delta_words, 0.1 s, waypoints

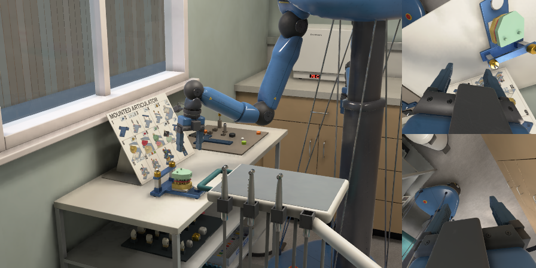R 771 680 2658, 0 100 0, 82 0 57, 94. L -51 629 1905, -9 100 -1, -85 -9 -51, 74. Base. Camera 1563, 0 29 96, 100 1 0

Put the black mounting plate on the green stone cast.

R up 1 L right 14 down 12 away 77 tipnear 2 cw 22 tipleft 3 B500500500
